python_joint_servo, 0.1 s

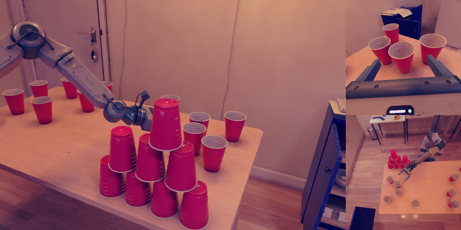R joints -22 62 -47 101 2 -35 -136, 760 -190 149, 85 -39 -34, -43 -90 -3, 110. Torso joints 485. Base. Camera 133 -866 620, 62 66 -43, 74 -67 3
arm.servo_j([-0.377, 1.079, -0.816, 1.759, 0.040, -0.610, -2.378])
arm.gripper.move(0.110)
torso.move(0.485)
base.move(0.000, 0.000, 0.000)

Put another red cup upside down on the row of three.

arm.servo_j([-0.379, 1.146, -0.822, 1.708, 0.078, -0.608, -2.387])
base.move(0.000, 0.000, -0.001)
